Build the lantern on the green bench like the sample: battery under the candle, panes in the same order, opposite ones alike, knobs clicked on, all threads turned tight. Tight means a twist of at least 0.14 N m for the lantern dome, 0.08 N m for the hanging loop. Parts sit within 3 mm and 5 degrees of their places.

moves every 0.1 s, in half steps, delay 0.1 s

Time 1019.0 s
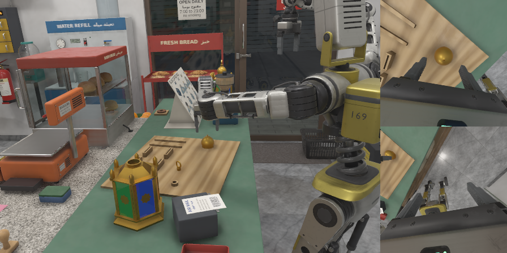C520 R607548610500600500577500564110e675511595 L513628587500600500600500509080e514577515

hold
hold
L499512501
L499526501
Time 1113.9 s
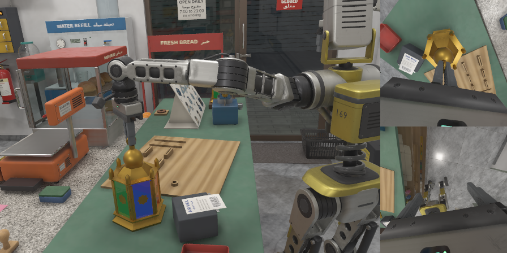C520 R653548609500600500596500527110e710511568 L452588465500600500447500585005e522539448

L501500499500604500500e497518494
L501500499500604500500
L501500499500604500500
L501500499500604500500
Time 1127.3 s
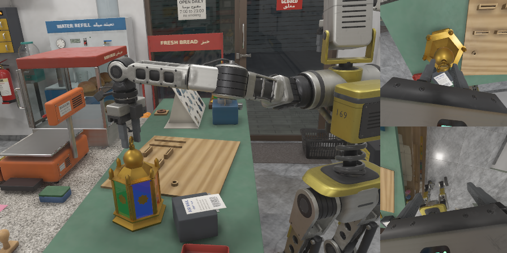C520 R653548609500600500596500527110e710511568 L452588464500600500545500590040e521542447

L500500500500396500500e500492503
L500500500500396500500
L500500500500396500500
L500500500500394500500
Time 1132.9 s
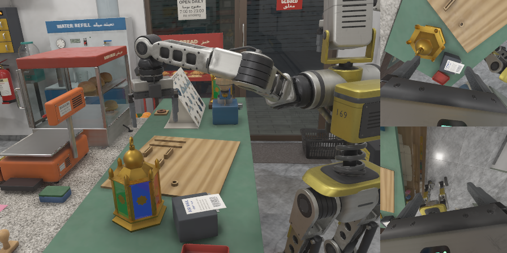C520 R653548609500600500596500527110e710511568 L473575470499600500594501534110e535535440

L591496525501444499500e530554462
L576498520501452499500e514564468
L553498514501466499500e504552480
L532500508500480497500e499532490
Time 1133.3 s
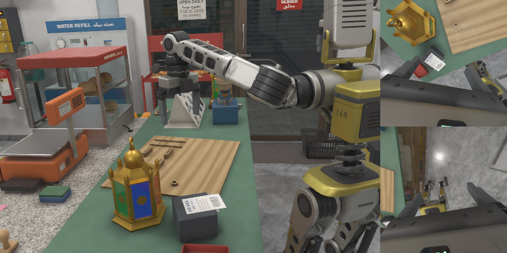C520 R653548609500600500596500527110e710511568 L490574475499600500575500566110e543542433

L513500505
hold
L500500500500500500500
hold
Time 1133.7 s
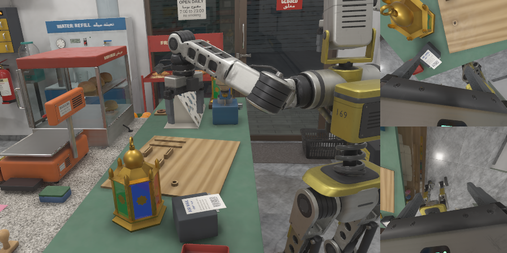C520 R653548609500600500596500527110e710511568 L493574476500600500571500571110e543546431

hold
hold
hold
hold
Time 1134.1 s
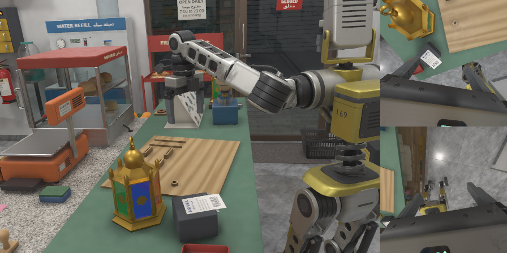C520 R653548609500600500596500527110e710511568 L493574476500600500571500571110e543546431

hold
hold
hold
hold
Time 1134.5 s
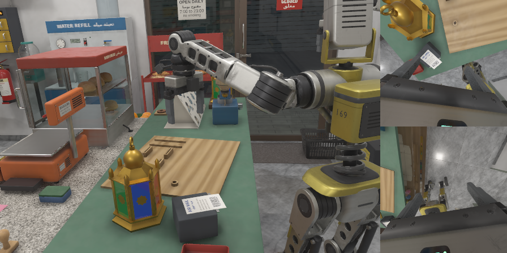C520 R653548609500600500596500527110e710511568 L493574476500600500571500571110e543546431

done
